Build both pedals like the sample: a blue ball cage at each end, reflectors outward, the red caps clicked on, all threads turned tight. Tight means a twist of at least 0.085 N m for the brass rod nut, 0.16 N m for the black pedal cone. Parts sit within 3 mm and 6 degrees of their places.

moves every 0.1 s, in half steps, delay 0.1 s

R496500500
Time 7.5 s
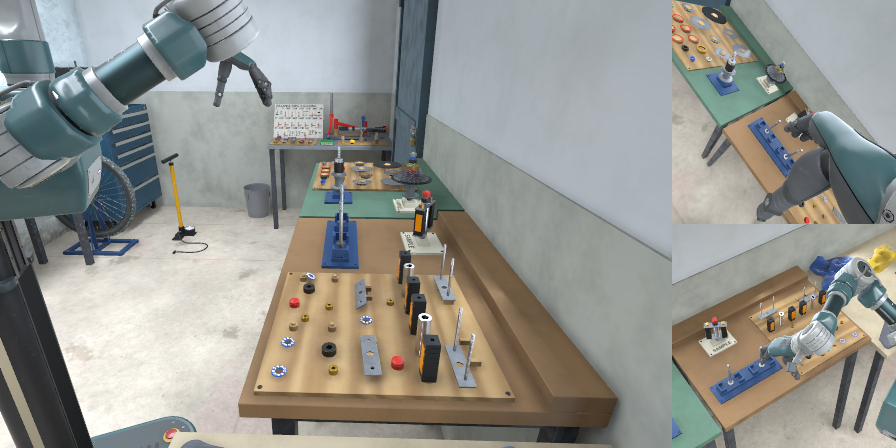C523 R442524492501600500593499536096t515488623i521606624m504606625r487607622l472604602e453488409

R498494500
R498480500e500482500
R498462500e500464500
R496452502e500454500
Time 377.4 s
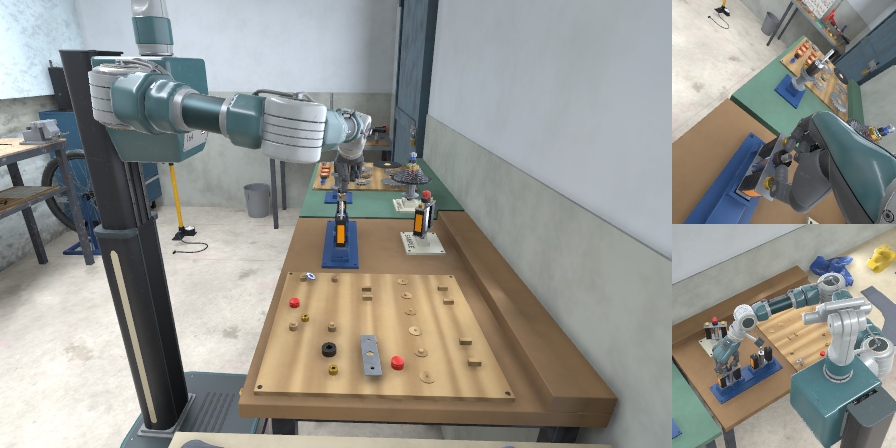C523 R504586503501600499502501600009t517530606i518563607m507543572r490540564l479539558e481527404

R496500502500578500500t501510496i502489495m500500497r500500497e491534484
R496500502500580500500m500500497r500500497l500500498e493550499
R496500502499586498500m500500497r500500497l500500498
R496500502499596498500
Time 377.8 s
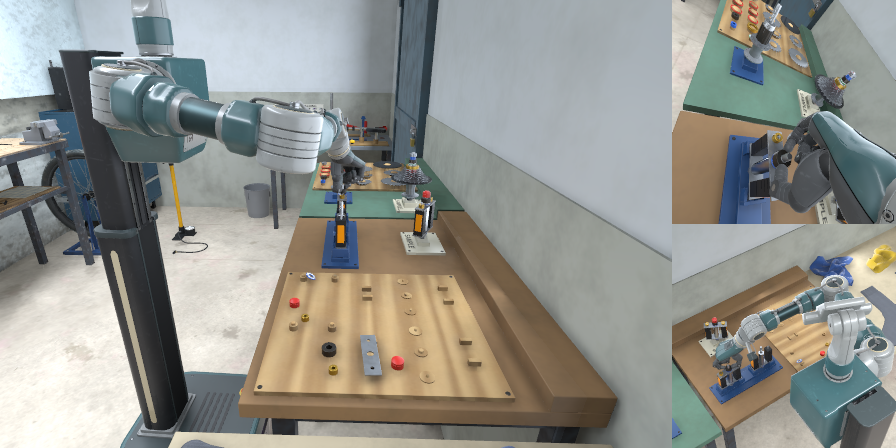C523 R504586502500600499555501584009t518530606i518563608m507543568r490540560l479540555e479531401

R496500502499608498500m500500497r500501497l500501498
R497500503499616498500
R497500503499620498500m500500497l500501498e515532599
R497500503500622500500m500501498r499501499e513518609
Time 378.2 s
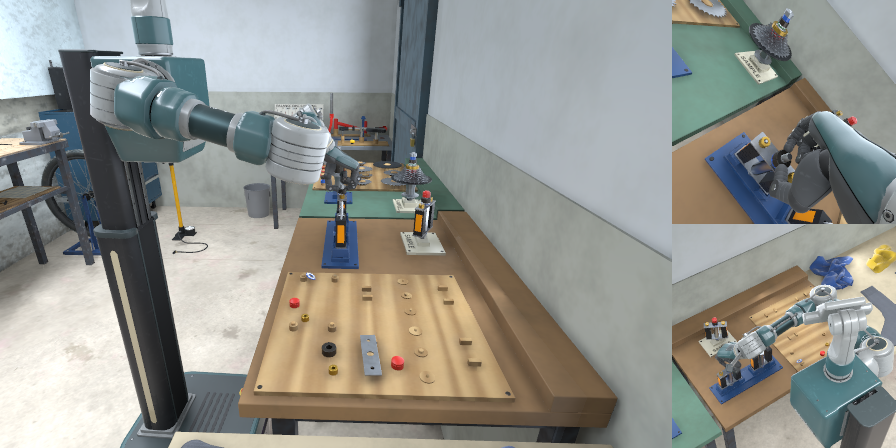C523 R504586502501600499598500522009t518530606i518563608m507543565r491541557l479541552e481537412

R498502505498624501500e516478616
R498500505497624499500e513458613
R498500505496606500500m500501499r500502499l500501499e508448593
R500500504497562499500
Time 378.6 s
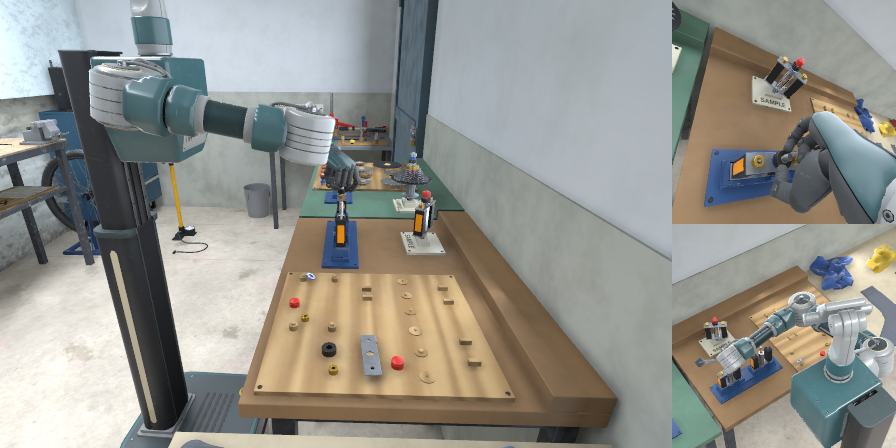C523 R503586502501600500580499440009t516530606i518564608m507544563r490542557l478541551e484535433

hold
hold
R498500501500500500500
hold
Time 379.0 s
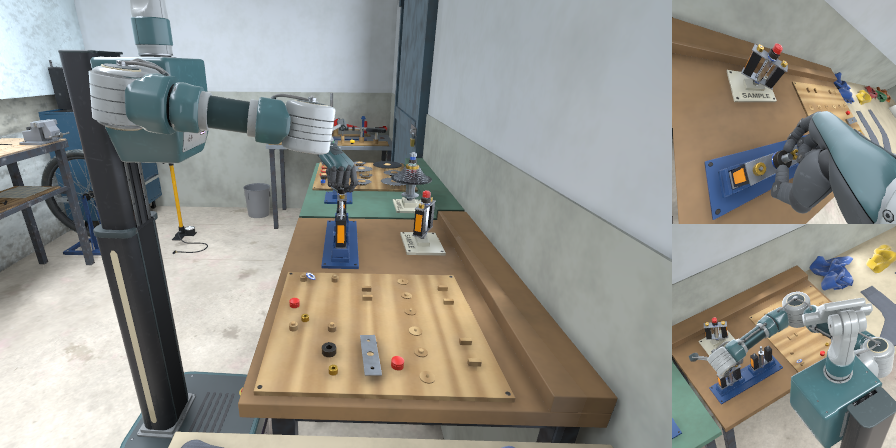C523 R503586502502600499569498428010t516530606i518564608m507545563r490543556l478542551e484532440

hold
hold
R498500501500500500500
hold
hold
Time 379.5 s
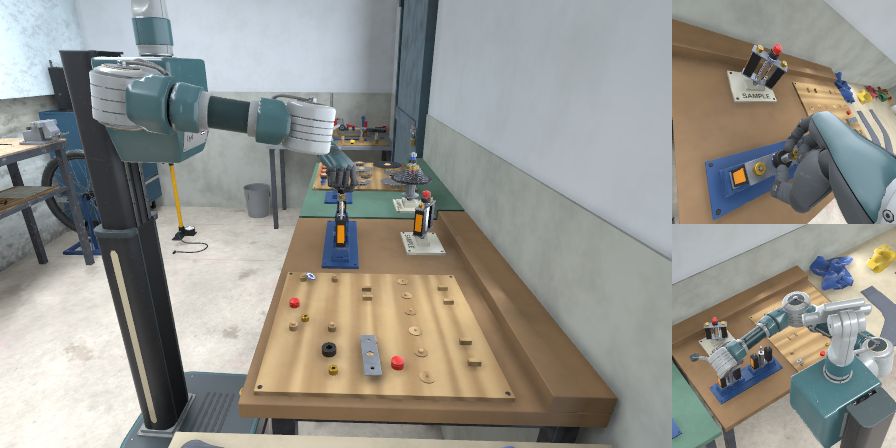C523 R503586502503600500569498428010t517530606i518563608m507545563r490543556l478542551e485532439

hold
hold
R499500503497484503500t501505498i501493497
R502500504495464504500t500501500i500499500
R502500504497430503500t500499500i500501500
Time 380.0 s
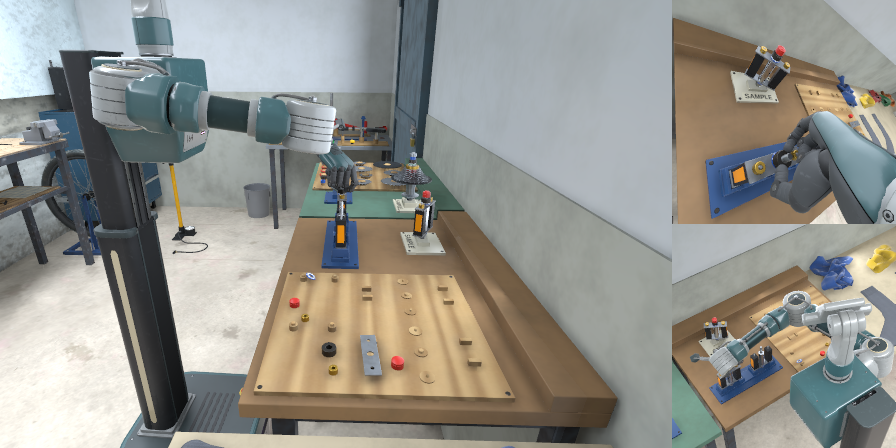C523 R503586502502600500574498433010t517530606i518563608m507545563r490543556l478542551e485532439

R501500502498400501500t500498500i500502500e506460422
R499500498500384500500t500497501i500503500
R499500498498382501500t499497501e494462397
R499500498498382501500t499497500i500502500
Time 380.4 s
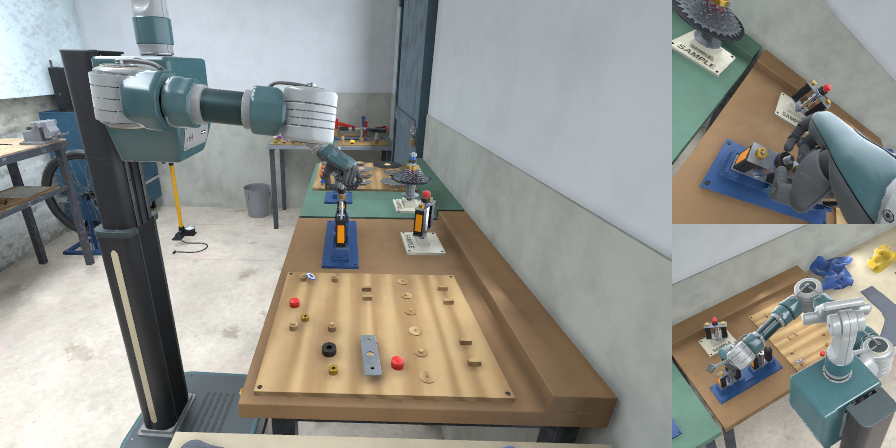C523 R504586503501600499600499496014t517527607i518566608m507545563r490543556l478542551e486525425

R500498500500382500500t499498499e482470403
R499498503503392501500t500500499m500499504r500499502l500499501
R497498503501404502500t501501500m500499506r500498506l501498505
R497500503501414502500m500500506r500499504l500498504
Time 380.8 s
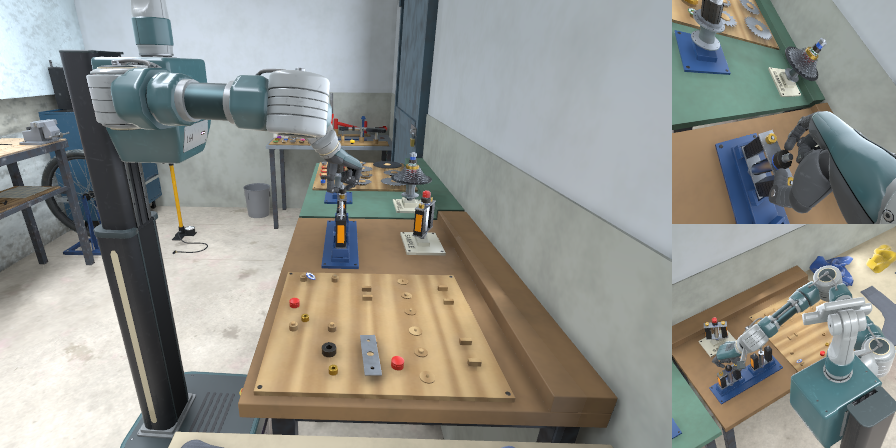C523 R504586502501600498573501568016t516525606i518567608m507544565r490542557l478541551e483519407

R502498504501424502500i500500499m500500506r500497504l501499506
R502498504503432501500m500499505r500498504e499466503
R502498504502436499500m500499504l501499504
R500498504502434499500l500500502e502544499
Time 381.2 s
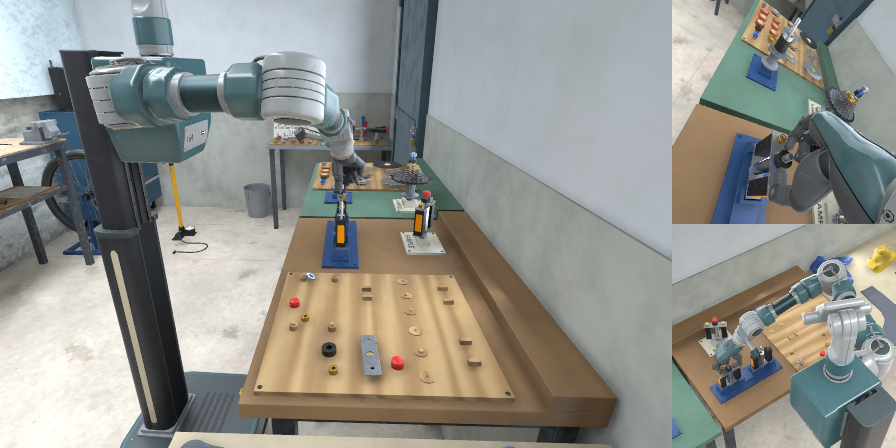C523 R504586503501600499528501596015t517526607i518567607m507544572r490539563l479540558e481513404

R497500503500428500500r500500502l500500501e500600500
R498500501500424500500r500501501e498616514
R496500502500414500500r500501501e503596545
R497502503498398501500
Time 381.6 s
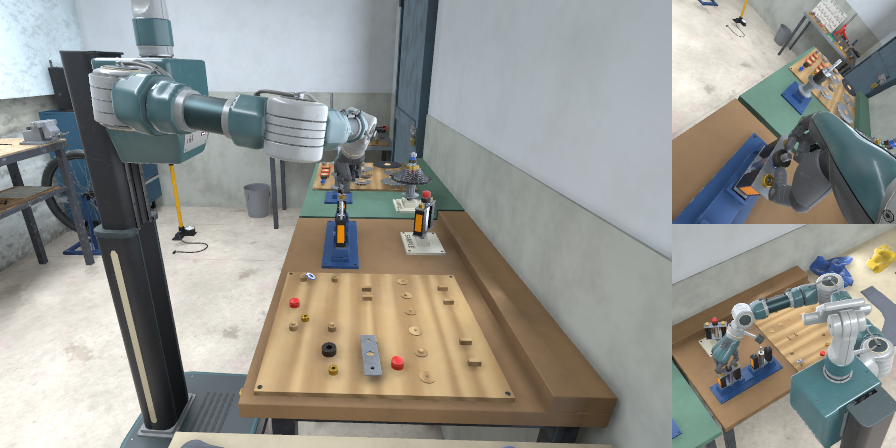C523 R504586503501600499477501597014t517526607i518567607m507543574r490540565l479539559e481527405

R496500506500410500500
R496498506500450500500
hold
hold
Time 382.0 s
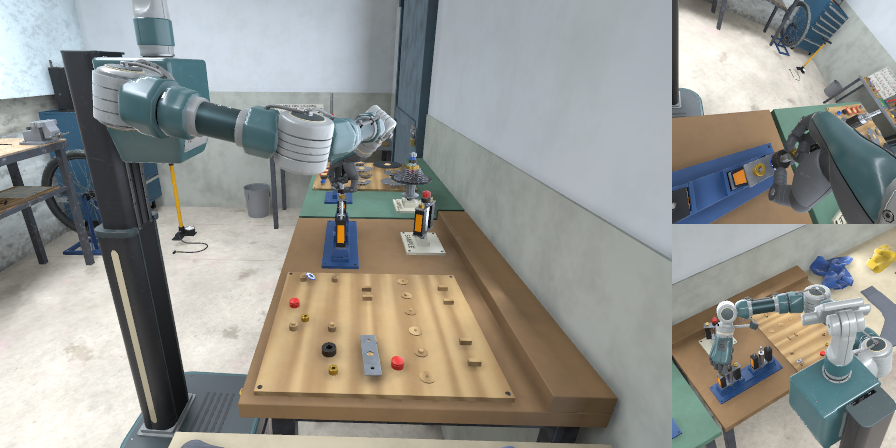C523 R504586504500600499433501575014t517526607i518567607m507543574r490540566l479539559e483535417

hold
hold
R499500503500506500500t501503500i500498501
R498500501500520500500t500505500i500495501
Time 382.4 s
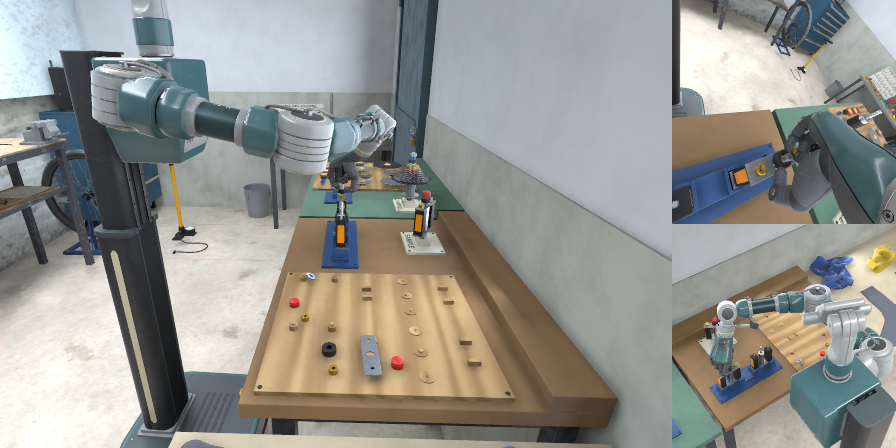C523 R504586503501600499434501575014t517526607i518567607m507543574r490540566l479539559e483535418

R500500500499556498500t500505500i500495500
R499500498499590498500t500499500i501494500e486476427
R497500499502598499500t501501498i501497498e488456431
R497498499502588499500t501506497i501494496m500500497r500500497l500500498
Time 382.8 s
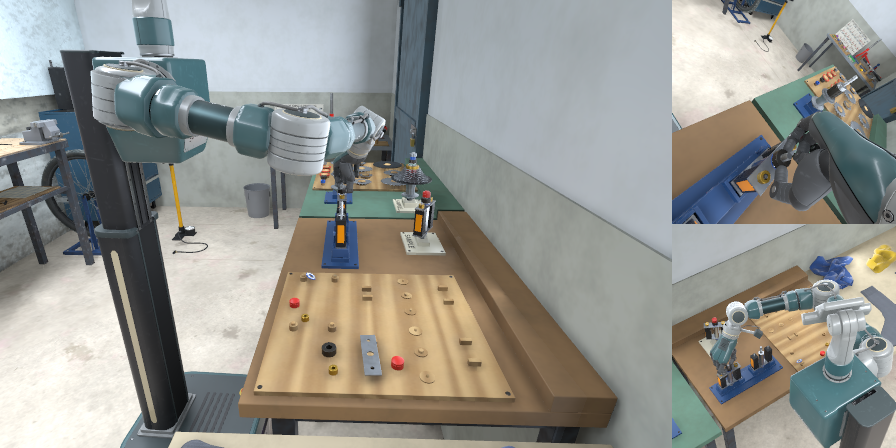C523 R504586503501600498473502596010t517528607i518563609m507543574r490540566l479539559e482533409

R500500500502578499500t501509496i501491494l501500497
R500500500502576499500m500500497r500500497e498454481
R498500501500574500500t501510496i502489495m500500497r500500497l501501497
R498500501498572501500m500500497r500500497
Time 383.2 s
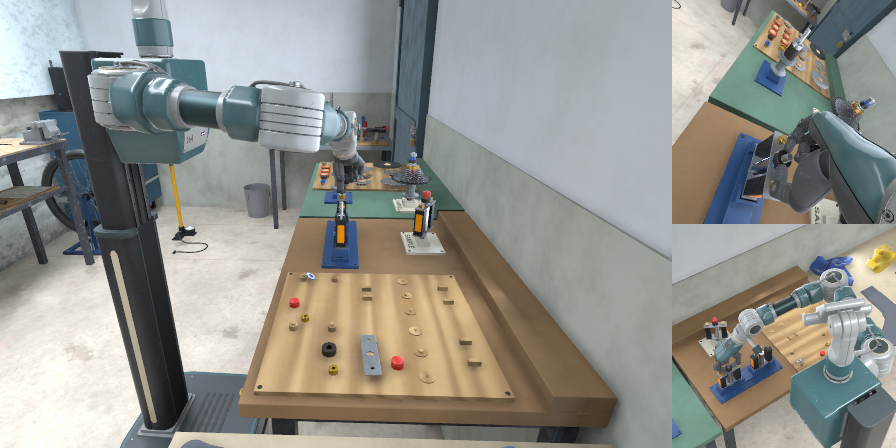C523 R504586503501600499528500596009t517530606i518563608m507543570r490540562l479539557e480523401

R498500501500576500500m500500497r500500497l500500498
R498502501502588499500m500500497r500500497l500500498
R498502501500600500500
R497502503500610500500m500500497r500501498l500501498
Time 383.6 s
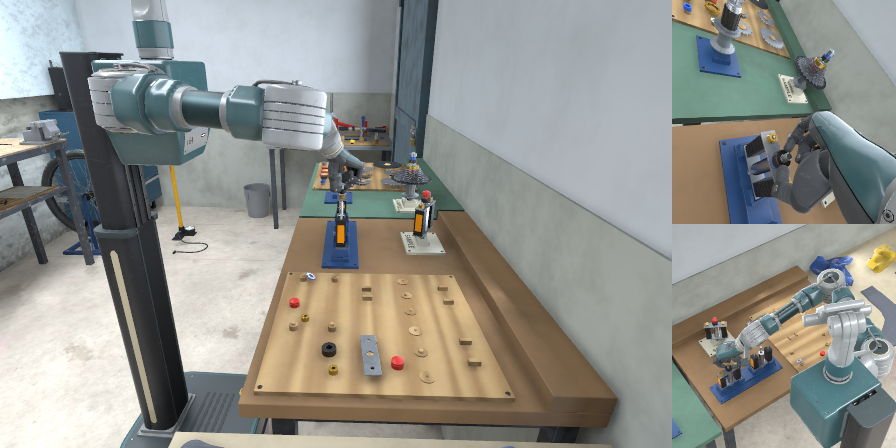C523 R504586502501600499576500565008t515530606i518563608m507543566r491540559l479540554e481523404

R494502507500618500500
R494502507499622498500
R494502507498624501500t506509496m500501499r499501499l500501499e509520615
R496502511498624501500e503508616
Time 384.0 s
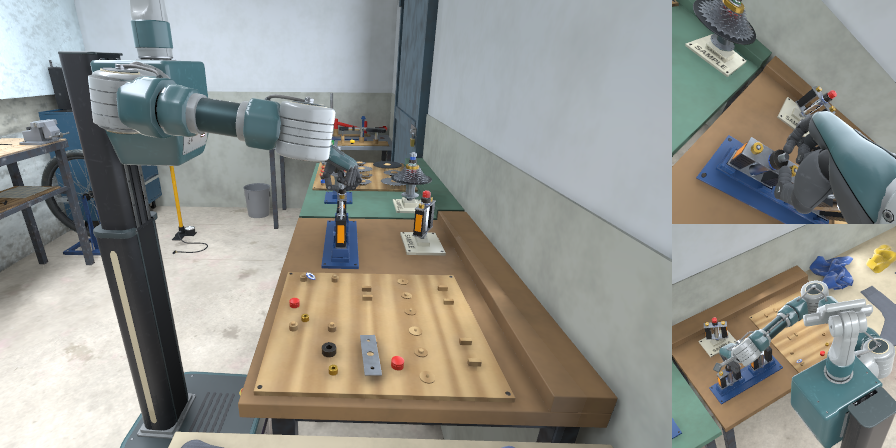C523 R504586501501600499599499487006t512531606i518561607m507544564r491541557l479541552e485531420

R497502512497618499500t509509495i501493497m500501499r499501499e498500605
R498502514497580499500t508508496i501493497r500502499e497496570
R500500515500534500500t509509496i501491497
Rt510508497
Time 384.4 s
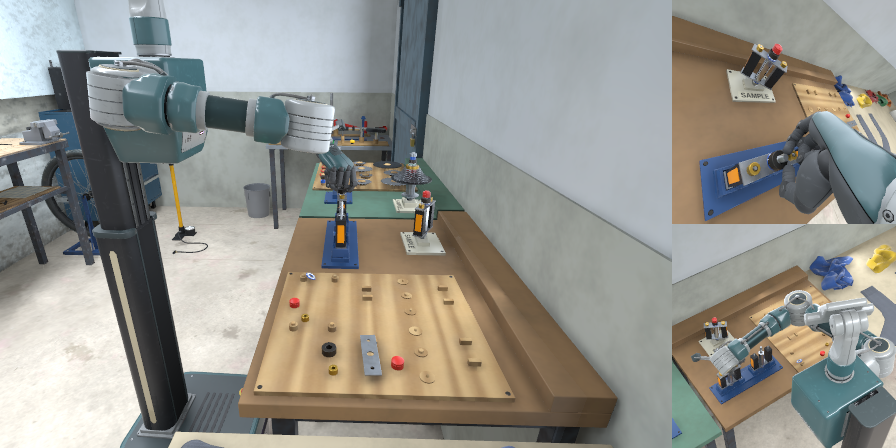C523 R503586501502600498569498428003t508534605i518559606m507545563r490543556l478542551e485531439

hold
R500500504500500500500i502491496
hold
Rt510510495i502490495
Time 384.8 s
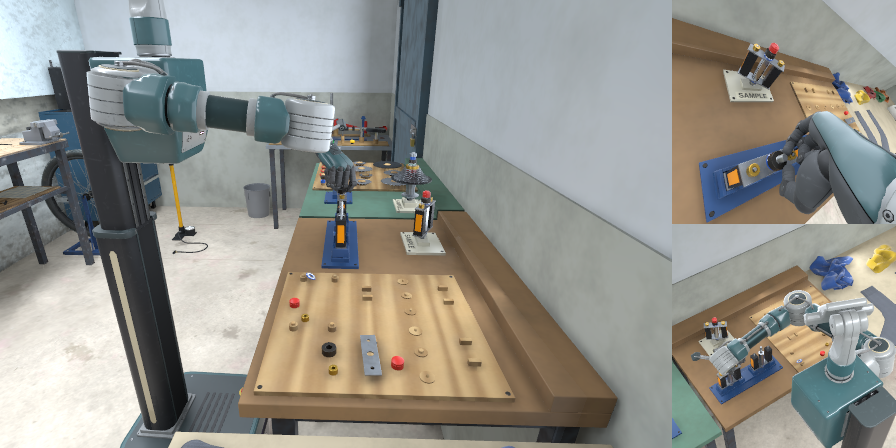C523 R503585500502600499569497427002t509534606i519558607m507545563r490543556l478542551e485531439

R502502508
Rt508510495
Rt507507496i501493496m500500501r500499501l500500501
Rt506500499i500501499m500499506r500499502l501498503
Rt505494500i499508500m499501508r500497506l500499505
Rt506492502i499510501m499499509r500498506l501498506
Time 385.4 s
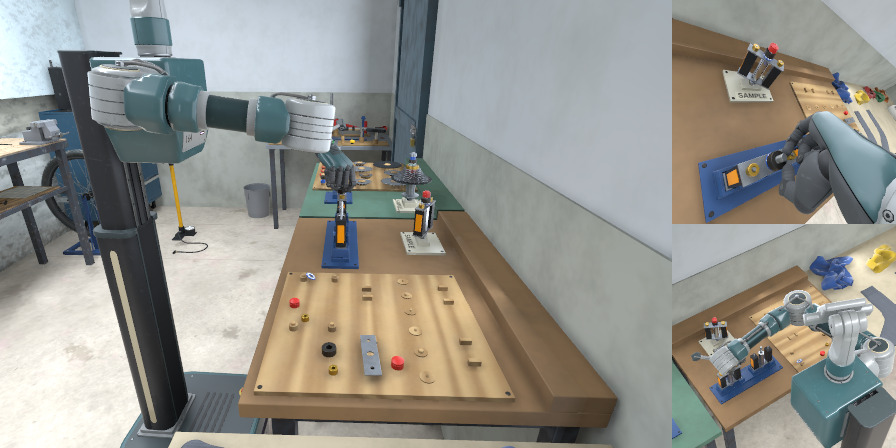C523 R503585500502600499569497427002t509535606i518558607m507544565r490542557l478541552e485531439

Rt507491503i499508501m500498505
Rt508494501m500499503r500500502l501499503
Rt510494501r500500502l500500502
Rt508498499r500500502
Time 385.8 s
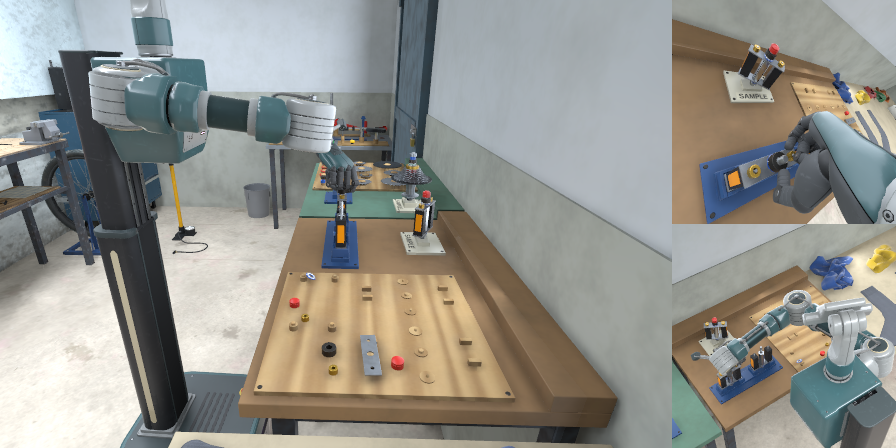C523 R503586501502600499569498427015t514525607i517568608m506543573r490540563l479539558e485531439

Ri500499500r500500502
Rt499502500
Rt496503500
hold
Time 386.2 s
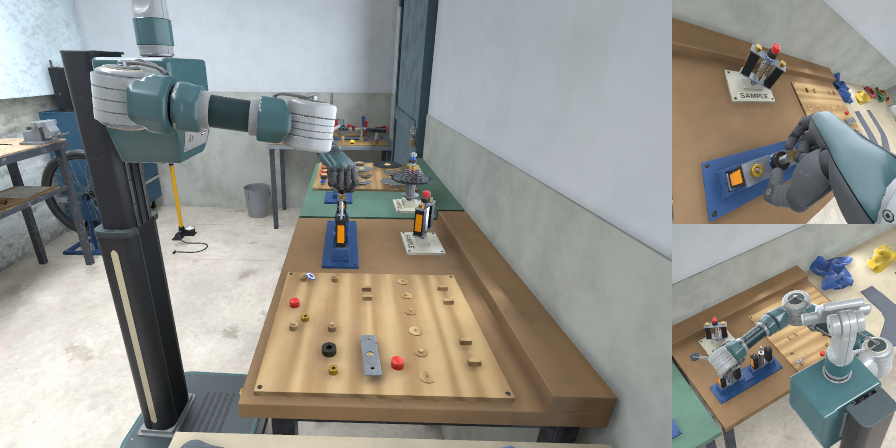C523 R503586501502600499569498427017t521524607i517568608m506543574r490540566l479539560e485531439

hold
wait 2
R498498496t499502499
R498498496501500502500
hold
